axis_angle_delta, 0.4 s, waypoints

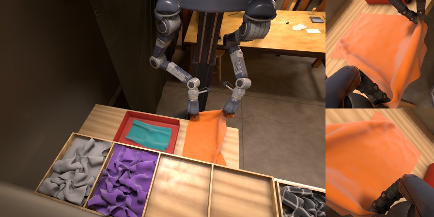R 241 -2 48, -13 -3 -99, 96 25 -14, 0, tips 14 39 125, 25 49 125, 7 52 126, -10 43 56, -22 42 51. L 189 207 60, -13 5 -99, -91 40 14, 0, tips 16 -38 125, 25 -48 125, 7 -51 127, -10 -43 56, -22 -41 51. Base. Camera 925 16 1017, -57 -21 -80, -26 96 -7

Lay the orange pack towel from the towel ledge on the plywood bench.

right position: 0.1 0.1 0.0; rotation: -0.11 -0.98 -0.14 0.5; thumb: 0.7 4.7 -2.9; index: -0.9 -2.2 -1.2; middle: -0.3 -2.2 -1.4; ring: 0.0 -0.1 0.0; little: 0.0 0.0 0.0
left position: 0.2 0.1 -0.1; rotation: 0.47 0.67 -0.57 0.1; thumb: 0.5 -4.5 -2.7; index: -0.9 2.1 -1.1; middle: -0.4 2.4 -1.7; ring: 0.0 0.0 0.0; little: 0.0 0.0 0.0
